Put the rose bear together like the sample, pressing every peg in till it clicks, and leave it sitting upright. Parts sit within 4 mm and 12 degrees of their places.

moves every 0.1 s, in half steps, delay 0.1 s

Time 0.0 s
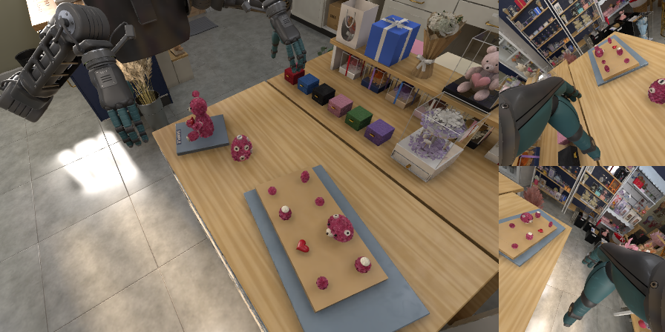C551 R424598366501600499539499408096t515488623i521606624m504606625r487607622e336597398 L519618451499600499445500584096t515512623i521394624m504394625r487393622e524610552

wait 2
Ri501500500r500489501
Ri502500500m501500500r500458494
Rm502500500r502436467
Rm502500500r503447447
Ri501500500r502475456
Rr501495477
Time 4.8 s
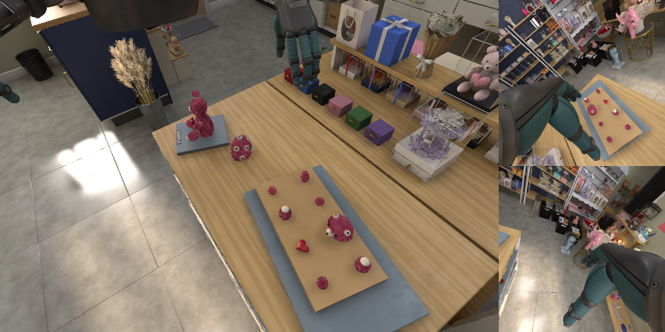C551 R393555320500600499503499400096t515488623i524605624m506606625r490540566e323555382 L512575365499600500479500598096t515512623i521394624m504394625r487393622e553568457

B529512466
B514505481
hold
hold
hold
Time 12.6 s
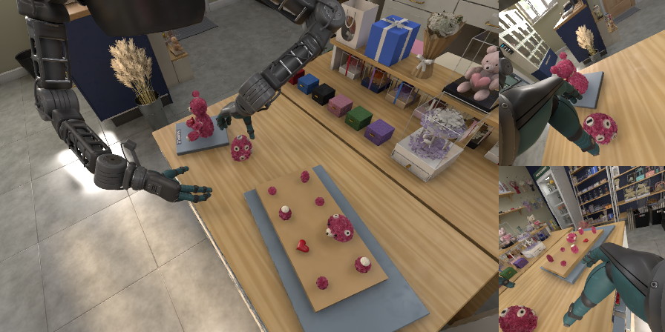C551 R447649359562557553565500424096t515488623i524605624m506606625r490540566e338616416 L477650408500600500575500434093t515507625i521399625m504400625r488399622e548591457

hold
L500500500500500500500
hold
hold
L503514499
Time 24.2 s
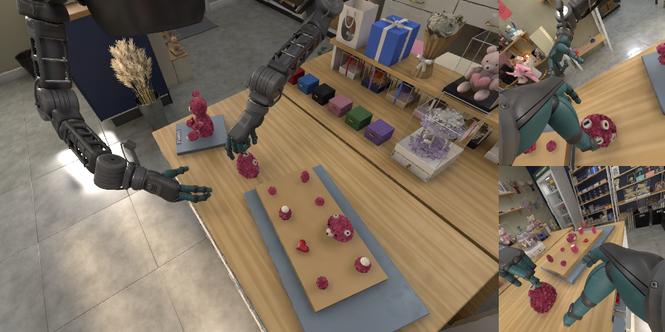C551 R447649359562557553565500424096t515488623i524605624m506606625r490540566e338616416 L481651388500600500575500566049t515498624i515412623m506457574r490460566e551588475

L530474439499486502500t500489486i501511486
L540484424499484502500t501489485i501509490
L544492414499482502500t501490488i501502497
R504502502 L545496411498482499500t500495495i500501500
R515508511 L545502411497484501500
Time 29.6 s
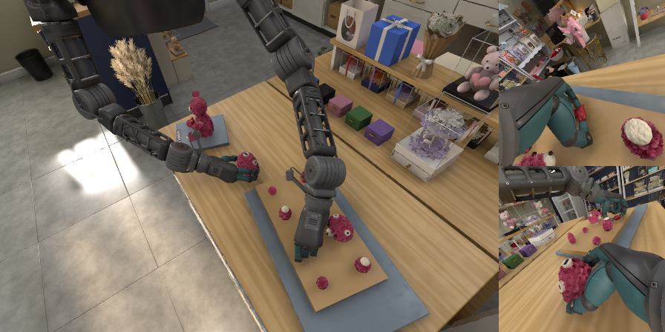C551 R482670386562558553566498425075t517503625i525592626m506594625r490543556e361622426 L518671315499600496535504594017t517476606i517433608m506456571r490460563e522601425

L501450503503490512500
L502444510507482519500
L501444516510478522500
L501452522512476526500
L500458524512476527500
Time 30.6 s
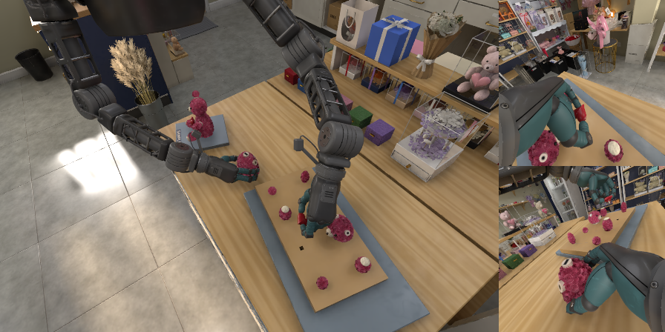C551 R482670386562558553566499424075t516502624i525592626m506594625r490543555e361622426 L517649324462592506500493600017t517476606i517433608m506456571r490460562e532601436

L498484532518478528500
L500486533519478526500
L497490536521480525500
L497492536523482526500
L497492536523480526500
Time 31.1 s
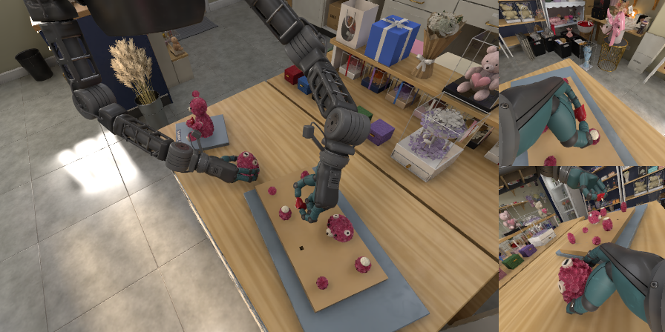C551 R482670386562558553565499424075t516502624i525592626m506594625r490543555e361622426 L516646332442581511485476596017t517476606i517433608m506456571r490460562e534602441

L497494536521480525500
L496494538521482525500
L496498538524482524500
L496498538527482523500
L494500537527482523500
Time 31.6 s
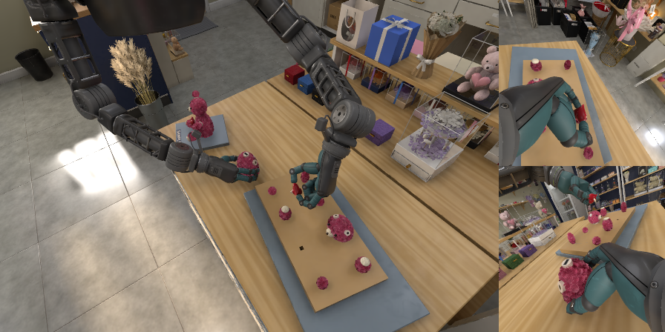C551 R482670386562558553566499424075t516502624i525592626m506594625r490543555e361622426 L514643342424563514477454586017t517476606i517433608m506456571r490460562e535603446

L495500540527482523500
L495500540527484523500
Rt499556485 L495502540528484521500
L494504537528484521500
L492506541528484520500
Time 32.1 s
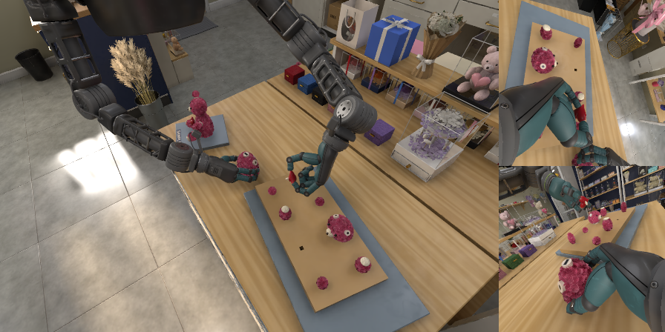C551 R482670386562558553566499424075t516502624i525592626m506594625r490543555e361622426 L512642352411543514477430568017t517476606i517433608m506456571r490460562e536604452

L492504541530484520500
L493504539531484519500
L493506539529482518500
L492508541529482518500
L490508542531484519500
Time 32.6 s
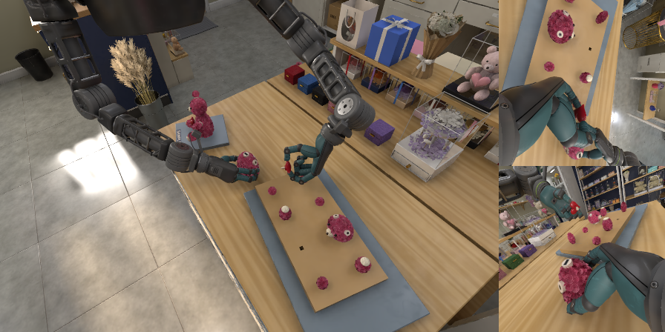C551 R482670386562558553565499424075t516502624i525592626m506594625r490543555e361622426 L510643362403523507482411541017t517476606i517433608m506456571r490460562e537605461

L491508538532484517500
L491508538531484514500
L491510540531484514500e505496531
L491510540531484514500
L491510540534482513500
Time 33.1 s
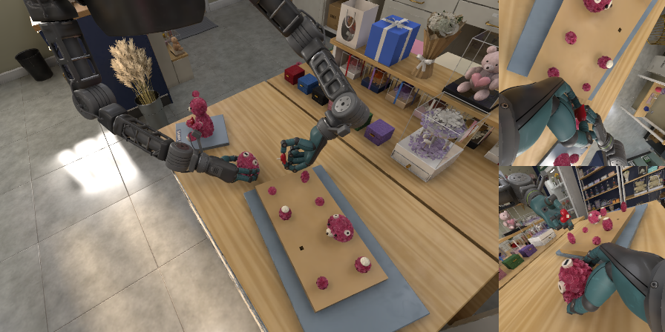C551 R482670386562558553565499424075t515502624i525592626m506594625r490543555e361622426 L508645372400508496491401513017t517476606i517433608m506456571r490460562e538605468

L489512539532482512500
L489512539532482512500
L488512536533482511500
L488512536533480509500
L488514536532480508500
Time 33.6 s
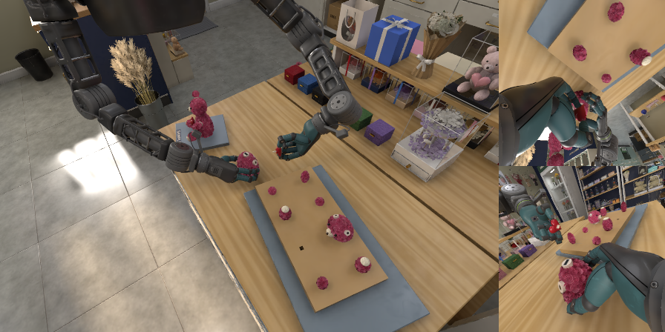C551 R482670386562558553565499424075t515502624i525592626m506594625r490543555e361622426 L505647381402502481502401483017t517476606i517433608m506456571r490460562e537604476

L488516536532480508500
L487514534532480508500
L486514531532478508500
L486516531532478506500
L484518530531478503500
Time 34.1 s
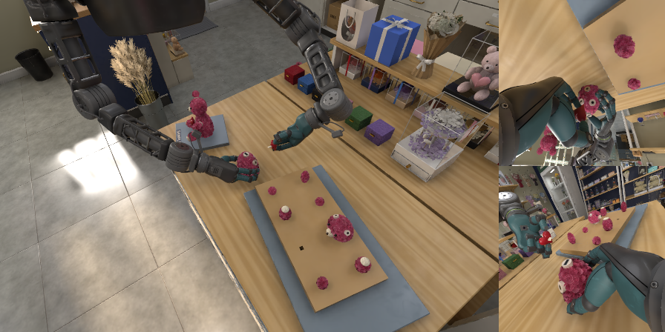C551 R482670386562558553566499424075t515502624i525592626m506594625r490543555e361622426 L502650389406503465512409460017t517476606i517433608m506456571r490460562e536604483

L485518528530478503500
L483520527530476503500
L482522525530476501500
L479524521530476501500
L478528514530476501500
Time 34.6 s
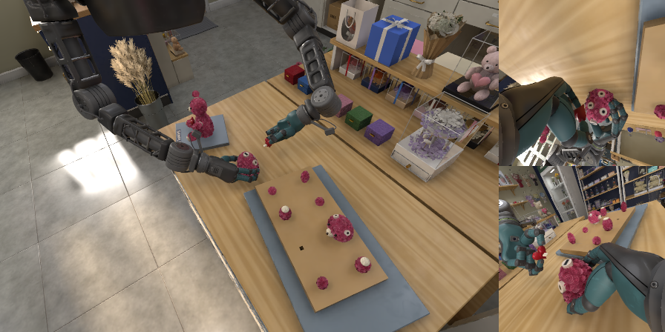C551 R482670386562558553565499424075t515502624i525592626m506594625r490543555e361622426 L498656396416514447526425439017t517476606i517433608m506456571r490460562e534603492

L476532509529476500500
L477532503523478497500
L481526498517484497500
L488516497510490498500
hold
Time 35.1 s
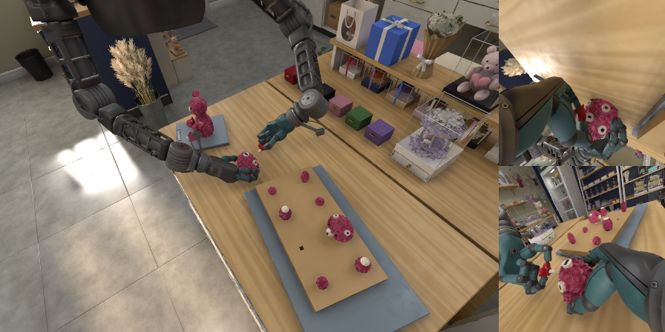C551 R482670386562558553565499424075t515502624i525592626m506594625r490543555e362622426 L494663397427526437536437431017t517476606i517433608m506456571r490460562e532604494

hold
hold
L498498499502506496500t499499500i500503499m500500499
L499498497506512492500t499498500r500499499
L497498497508516488500i501503499m500500498
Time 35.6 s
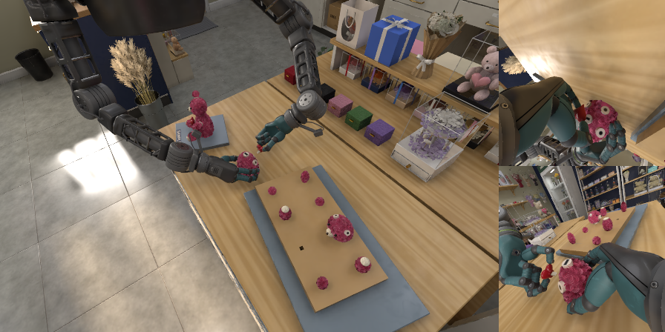C551 R482670386562558553565499424075t515503624i525592625m506594625r490543555e362622426 L493664396427529438535438429017t517476606i517433608m506456570r490460562e532604493

L497500497505514489500
L493500497503510493500t500499499r500500499
L491502491
L488504492
L489506491
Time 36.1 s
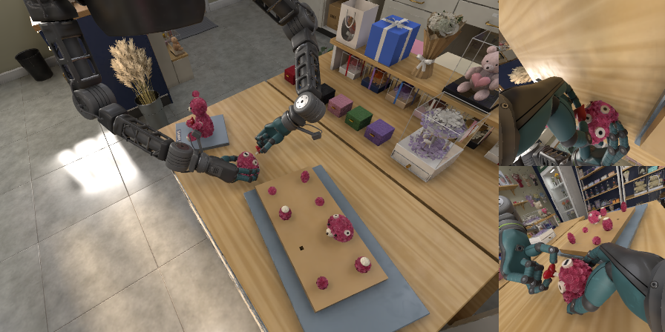C551 R482670386562558553565499424075t515502624i525592626m506594625r490543555e361622426 L491665395424536446524439425016t516476607i518433608m506456569r490459561e535604487

L488506492
L488504492
L492502494
hold
hold
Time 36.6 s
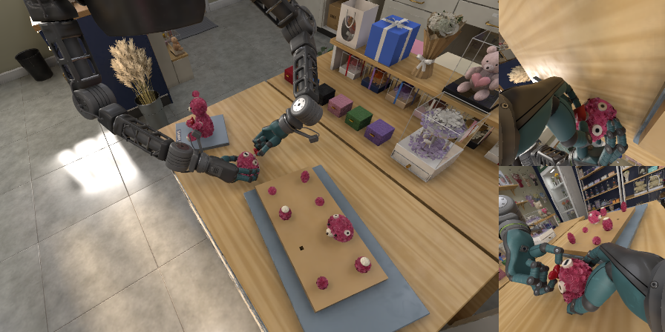C551 R482670386562558553565499424075t515502624i525592626m506594625r490543555e361622426 L489665393424536446524439425016t516476606i518433607m506456569r490459561e534605486

hold
Li500501500
Lt500499500i500501500
Lt500502500i500498500
Lt500505500i500496500
Lt499505500
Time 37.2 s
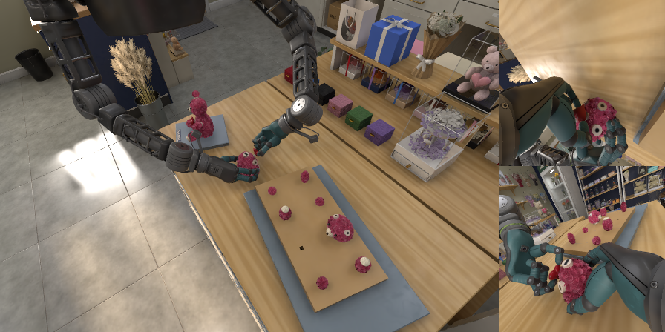C551 R482670386562558553565499424075t515502624i525592626m506594625r490543555e361622426 L489665393424536446524439425018t517477606i518432607m506456569r490459561e534605486

hold
Lt499500500i499498500m500500502r500500502
Lt500499500i499498500m500500504r500501504
Lt501499500m500500504r500501504
Lm500500503r500501503
Lm500500502r500500502
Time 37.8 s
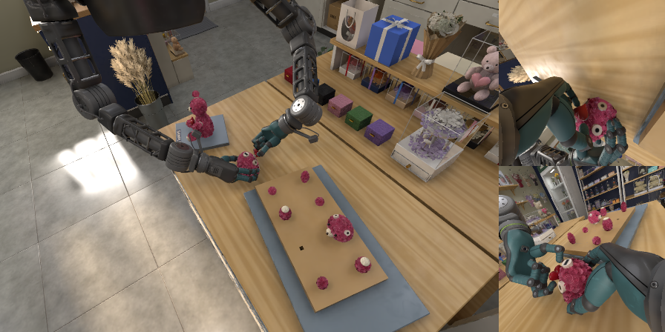C551 R482670386562558553565499424075t515502624i525592626m506594625r490543555e361622426 L489666393424536446524439425023t516480607i517427607m506457573r490460565e534605486

hold
L503500503
L508498506
L509498513
L511502520499498502500
L504510526
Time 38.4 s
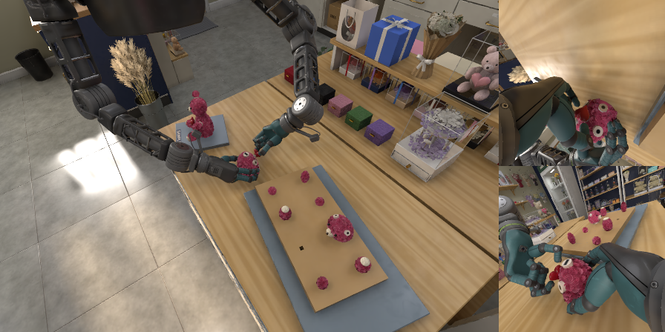C551 R482670386562558553566499424075t515502624i525592626m506594625r490543555e361622426 L490665395424536446525439425023t517480607i517427607m506457574r490460566e535604488

L494520528497496503500
L488522521
L488518512
R499508502 L491508500
R502508505 L489504495
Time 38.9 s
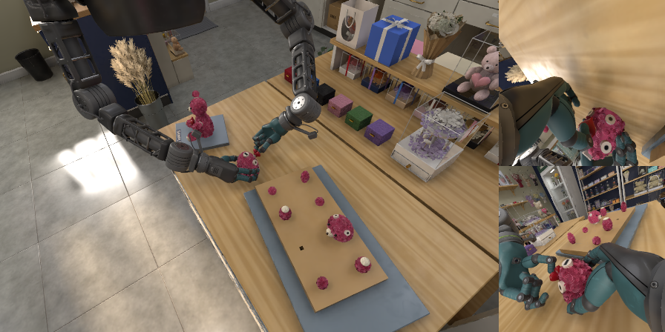C551 R482670386562558553565499424075t515502624i525592626m506594625r490543555e362622426 L489669400425534444527438426023t517480606i517427607m506457574r490460566e533604492

R505508509 L491502491
R508508510 L488504492
R511508514 L486504491
R514508517t505557485 L483506490
R518508519 L479506488t501502502
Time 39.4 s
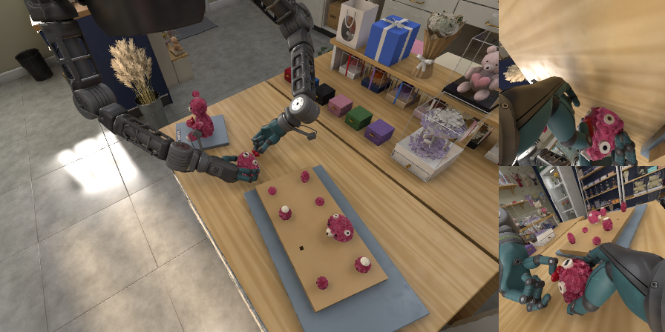C551 R482669386562558553565499424075t514502624i524591625m506593625r490543555e362622426 L489669399425534443528438427022t516478605i517427607m506457574r490460566e532605491

R520508523 L476506489
L476506489t502503503
R520508524 L476508489502502501500
Lt503504504
Lt504505504
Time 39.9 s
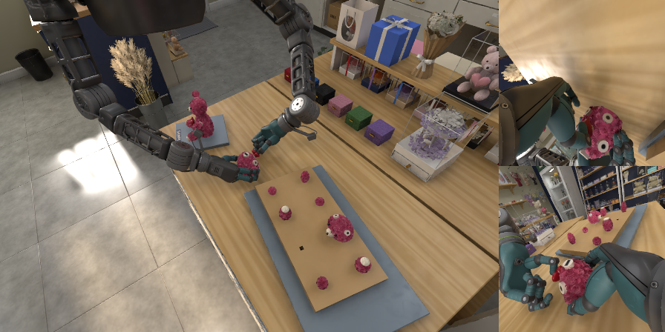C551 R482669386562559552565499424075t514502624i523590625m506593625r490543555e362622426 L489669398426533442529437428021t515477604i517427607m506457574r490460566e532605492

L476506491
R513508519 L481504493t504506505
R504508511 L491502496t504506505
R497508505 L497502497t504506505
R497508503 L500502496
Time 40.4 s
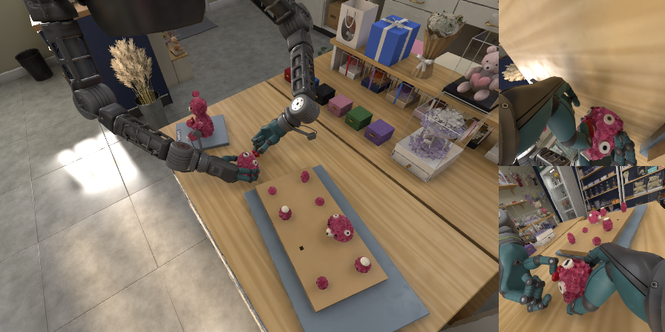C551 R482670386562558552565499424075t516502624i524591625m506593625r490543555e362622426 L489669399425533442528438427023t516480607i517427607m506457574r490460566e532605492

L506494501
L519484511
L529474522
R498506504 L536472532t499497498
L528476526t498496497
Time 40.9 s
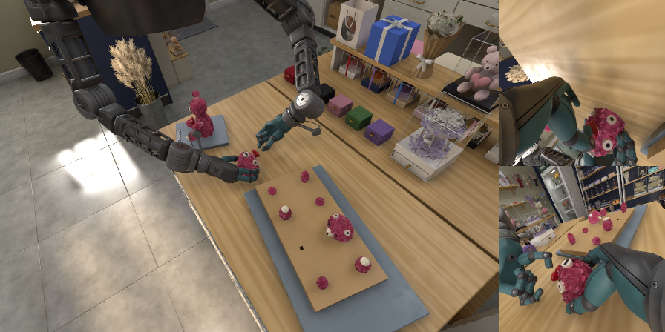C551 R482670386562558553565498424075t517502624i524591625m506593625r490543555e362622426 L495665403425534443528438427027t519484610i517427607m506457574r490460566e535600495

Rt502557485 L514488513t498496497
Lt498498498
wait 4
L499502502
hold
Rt501557485
hold
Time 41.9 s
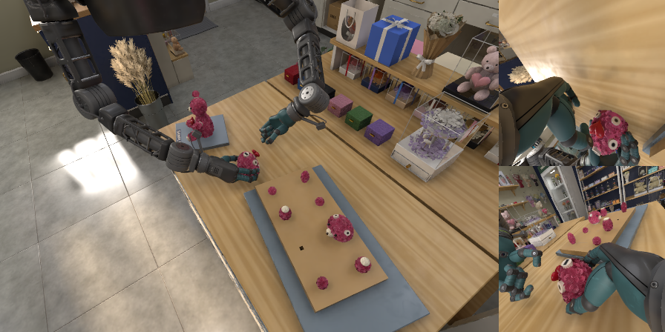C551 R482670386562558553565498424075t517502624i524591625m506593625r490543555e362622426 L496664404425534443528438427023t516480606i517427607m506457574r490460566e536599497

hold
Lt500500501i500499502m500500501
Lt501505509i500492511m499499512
Lt501515516i501480517m498488533
Lt500526516i504472514m499458548
Lt499527508i506477506m501445539
Lt499517501i506489500m502449518
Lt498509498i504497499m502471502
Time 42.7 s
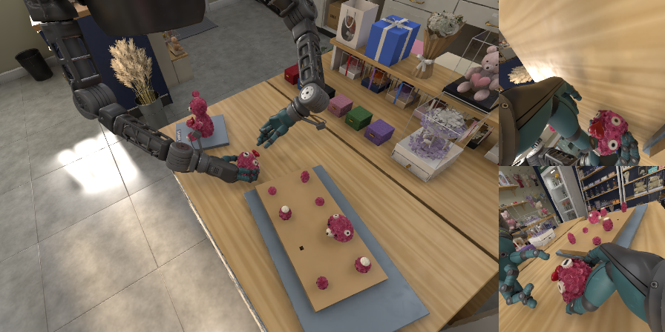C551 R482670386562558553565498424075t517502624i524591625m506593625r490543555e362622426 L496664404425534443528438426079t517504624i520397625m505423623r490460566e536599497

Lt499503499
Rt500557485 Lt499502500i501497499m500496500
hold
hold
hold
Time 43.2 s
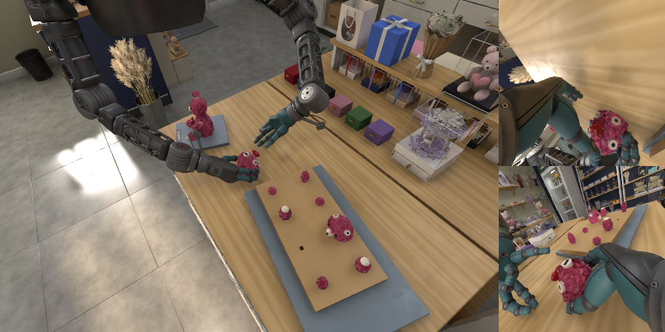C551 R482670386562558553565499424075t516502624i524591625m506593625r490543555e362622426 L496664404425534443528438426096t515513623i524397625m506394625r490460566e536599497

L507490503497506501500t500493502i500503501m500503500
L517480506493512501500t500484502i500512501m500512500
L526468501486522502500t500485501
L527464495481530502500t500489500i500509499m500512500
L528464482478534501500t500492499i500507499m500512500
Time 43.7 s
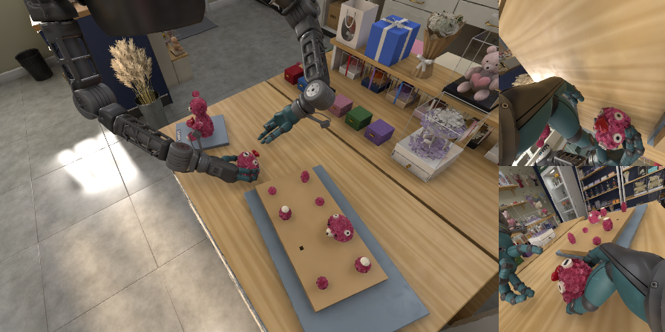C551 R482670386562558553565499424075t516502624i524591625m506593625r490543555e362622426 L501658405417528452518432429075t515497625i524408626m506406625r490460566e539596495

L527468475477532498500t500489500i500510500m500512500
L523470469477532498500t500487500i500512500m500512500
L520472465477532498500t500489500i500512500m500512500
L518476462475532497500t500499500i500500499m500501500
L518478460476530495500t500497500i500501500m500502500r500500498
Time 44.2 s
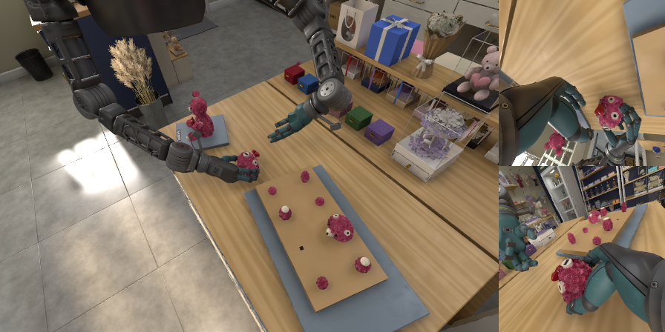C551 R482670386562558553565499424075t516502624i524591625m506593625r490543555e362622426 L506651398407522470500420441046t515483625i524423626m506422625r490460566e543596487

L517478459477530494500t500501500i500501500m500501500r500500501
L516478457475530493500t500497499i500505500m500505499r500500499
Rt499557485 L515480454475530493500t500498500i500504500m500504500r500500501
L513480453475528493500t500496500i500501500m500501500
L513480453474528490500t500496500i500501500m500501500r500500498
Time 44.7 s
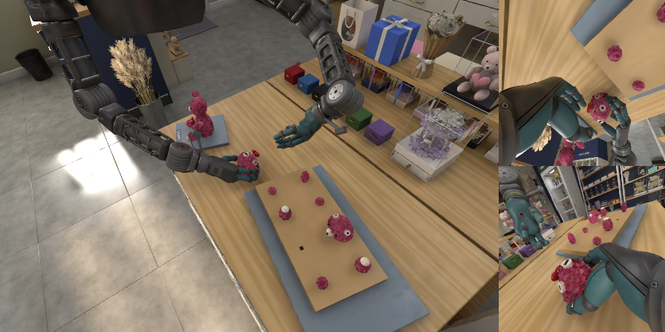C551 R482670386562558553565499424075t516502624i524591625m506593625r490543555e362622426 L510645388403523491482409462042t515481624i524425625m506425625r490460565e545596474

L511482452475528488500t500498500i500502500m500501500r500500501
L512482450475528488500t500501500i500501500r500500501
L510482450475528488500
L510484450474526486500
L510484450474526486500m500499500
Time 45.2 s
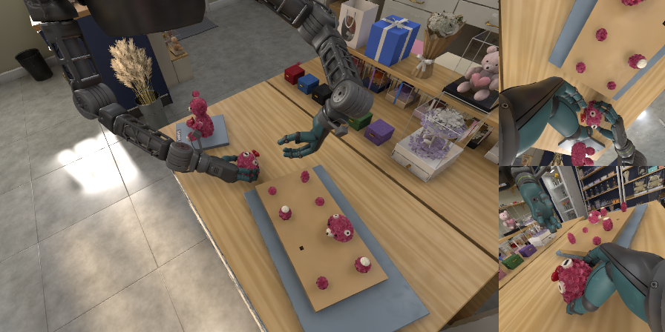C551 R482670386562558553565499424075t516502624i524591625m506593625r490543555e362622426 L513641375406534511466406493039t515480624i524426625m506426625r490460566e546595459

L510486450474526486500
L508486449474526484500
L506486448474526484500
L506486448475526482500
L508488449475524482500
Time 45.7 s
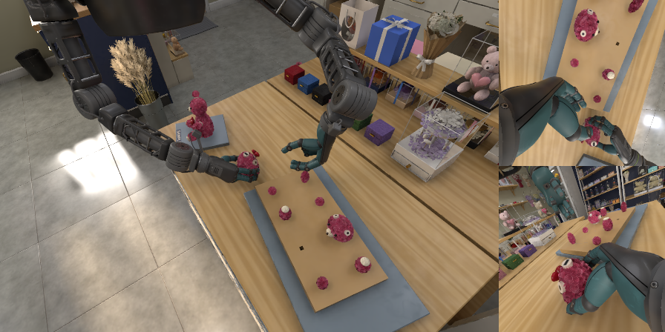C551 R482670386562558553565499424075t516502624i524591625m506593625r490543555e362622426 L516638362416550523455414523040t515480624i524426625m506425625r490460566e544594449

L508488449475524482500
L506488448475524482500
L505488447476526480500
L506490448477524478500
L506490450477524478500
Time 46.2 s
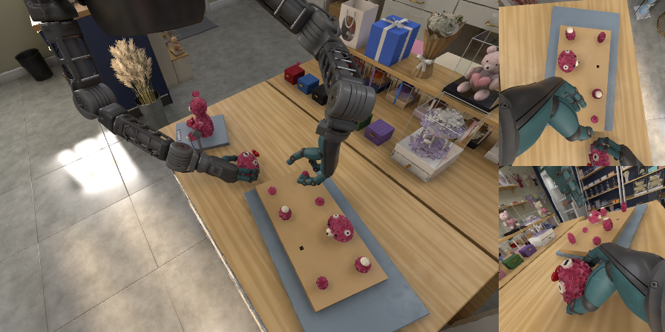C551 R482670386562558553565499424075t516502624i524591625m506593625r490543555e362622426 L518635349432568527450430551040t515480624i524426625m506425625r490460566e542592440

L503492451477524478500
L503492451479526479500
L503494451480526477500
L504496449480524477500
L503496451480524477500
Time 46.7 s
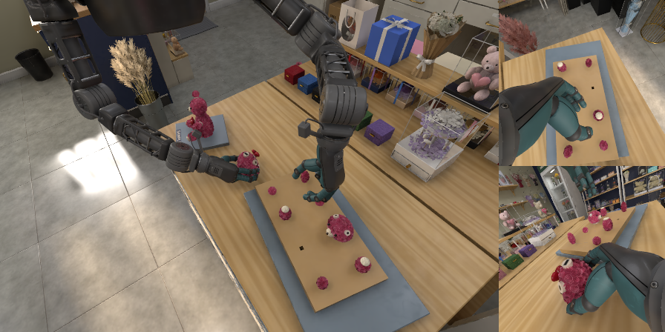C551 R482670386562558553565499424075t516502624i524591625m506593625r490543555e362622426 L520634336453584526453451573040t515480624i524426625m506425625r490460566e540590432

L503496451480526476500
L502498453480526476500
L502500453480526476500
L504502453483526475500
L502502453485526475500
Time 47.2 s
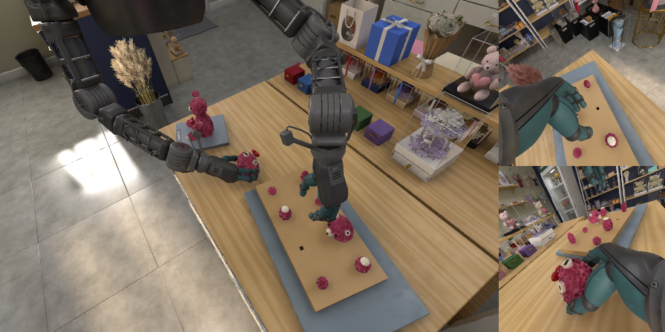C551 R482670386562558553565499424075t516502624i524591625m506593625r490543555e362622426 L522634324475595520463472588040t515480624i524426625m506425625r490460566e537589427

L501502454485526475500
L500504456485526475500
L500506456486526474500
L500508456486528474500
L502510457488528474500
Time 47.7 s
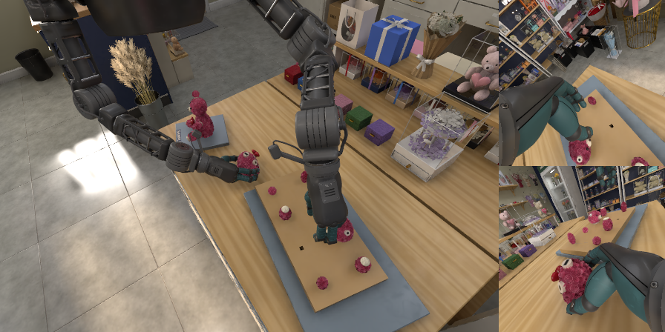C551 R482670386562558553565499424075t516502624i524591625m506593625r490543555e362622426 L523635311503599509483491598040t515480624i524426625m506425625r490460566e533587420

L501512459488528474500
L501514461489528475500
L501516461490528473500
L502518461490528473500
L499522464492530474500
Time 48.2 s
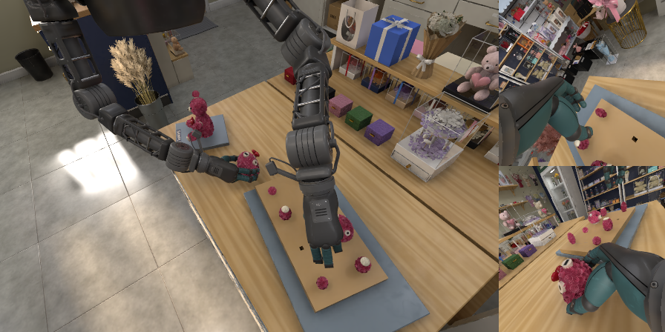C551 R482670386562558553565499424075t516502624i524591625m506593625r490543555e362622426 L525639301525597498505501600040t515480624i524426625m506425625r490460566e529587416

L500526467494530475500
L500530467494530475500
L500536471495530473500
L500544476496530476500
L500546487498524481500
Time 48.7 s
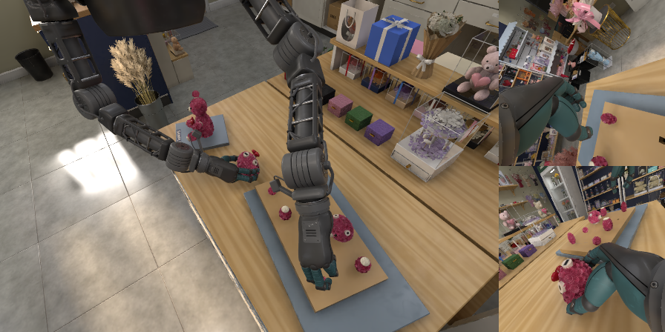C551 R482670386562558553565499424075t516502624i524591625m506593625r490543555e362622426 L525647292545588482535501594040t515480624i524426625m506425625r490460566e522586410

L499538493498516486500
L499522497500508491500
hold
L500500500
hold
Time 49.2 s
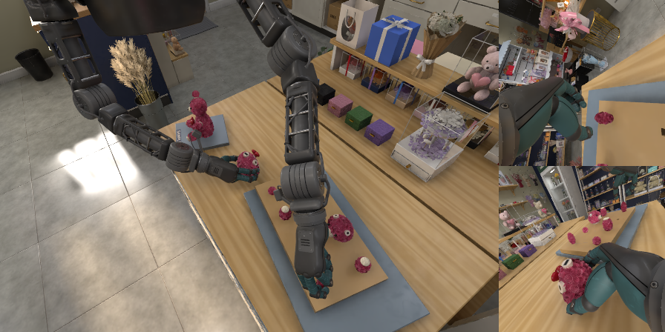C551 R482670386562558553565499424075t516502624i524591625m506593625r490543555e362622426 L525652291549585478542499591040t515480624i524426625m506425625r490460566e519587409

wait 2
L500514500
L502530501
L499546502499502502500
L499550502
L499546502
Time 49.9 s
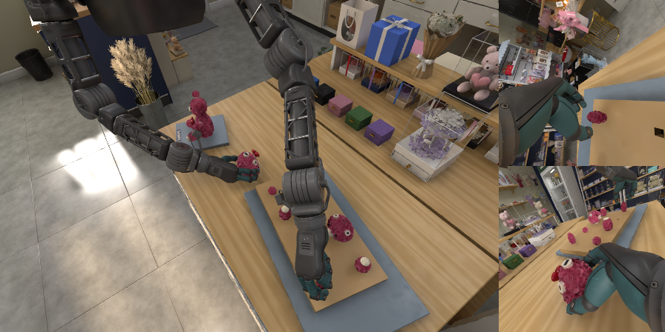C551 R482670386562558553565499424075t516502624i524591625m506593625r490543555e362622426 L526660291548585478543499590040t515480624i524426625m506425625r490460566e515588408

L500534500
L500518500
hold
Rt498557485m501473495
hold
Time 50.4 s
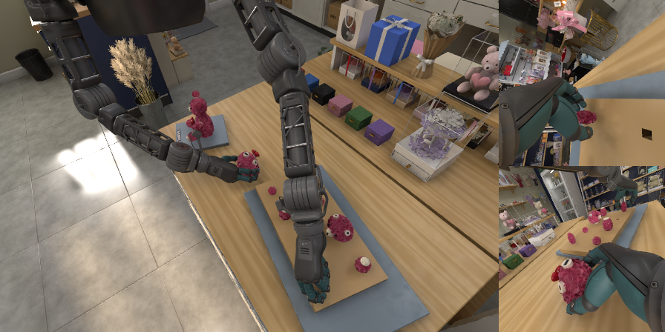C551 R482670386562558553565499424075t516502624i524591625m506593625r490543555e362622426 L525664291548585478543500590040t515480624i524426625m506425625r490460566e512589406

hold
hold
hold
L501498498
hold
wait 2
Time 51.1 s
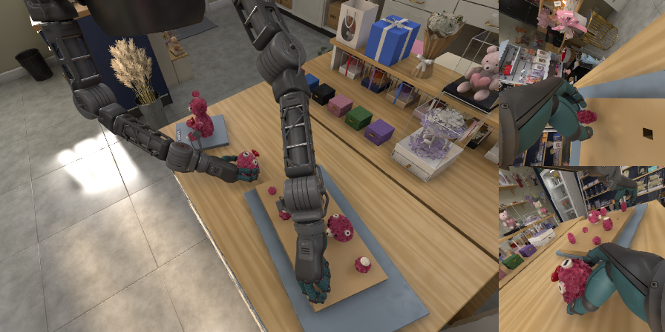C551 R482670386562558553565499424075t515502624i525591625m507593625r490543555e362622426 L526664291548585478543500590040t515480624i524426625m506425625r490460566e512589406

hold
Rt500557485
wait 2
Lt501485500i498509501m497511501
Lt503471495i498518495m498518493
Lt504470495i498518495m499518493
Lt505470491i499518494m501517492
L500500500t505465487i499518494m501516491
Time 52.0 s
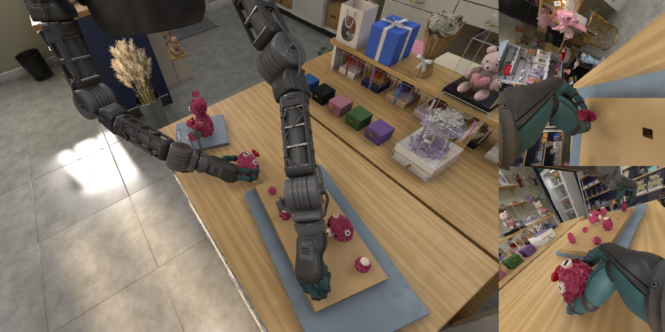C551 R482670386562558553565499424075t515502624i525591625m507593625r490543555e362622426 L526664291548585478543499590018t516469625i523434624m504439622r490460566e512589406

Lt505461483i499518493m500516490
Li498518493
Lm501513492
Lm503510494
Lm503510495
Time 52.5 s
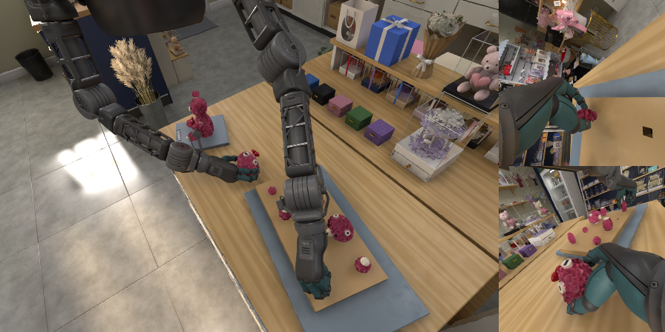C551 R482670386562558553565499424075t515502624i525591625m507593625r490543555e362622426 L526664291548585478543499590015t516468626i524434624m503443619r490460566e512589406

Rt501557485
hold
L498500499
L497490501
L499476502
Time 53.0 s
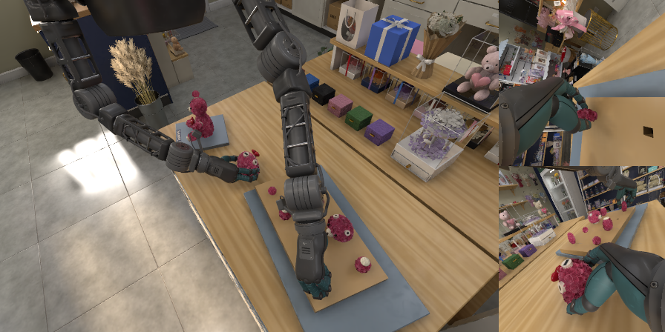C551 R482670386562558553565499424075t516502624i525591625m507593625r490543555e362622426 L526663291548585478543499590015t517467626i524433624m504442620r490460566e513589407

L499460502496502498500
L497452507496506494500e549496527
L491450524495512491500
L485450542492516488500
L477456564491520485500
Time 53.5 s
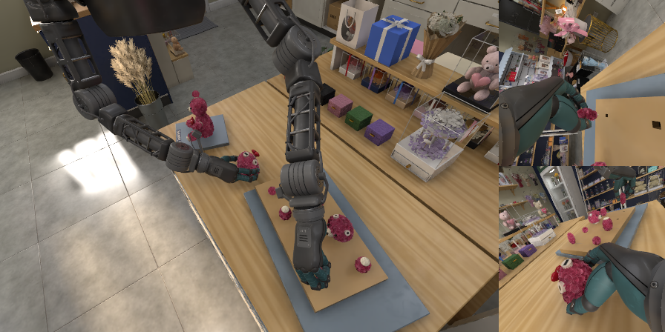C551 R482670386562558553565499424075t516502624i525591625m507593625r490543555e362623426 L525653294551582472548500588015t518467626i524433625m504442620r490460566e523589412

L470462579488524483500
L465468592487528481500
L461474599487528481500
L459480604487528481500
Rt502557485m499473495 L459486604487528481500
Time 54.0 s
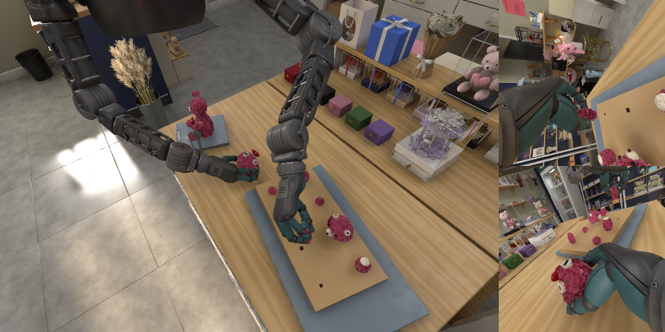C551 R482670386562558553566499424075t516502624i525591625m507593625r490543555e362623426 L517643317554568450567500574015t518467626i524433625m504442620r490460566e544589439

L460490607488528479500
L460494605488528479500
L460496605488528479500
L460500607487528481500
L460502605485528480500
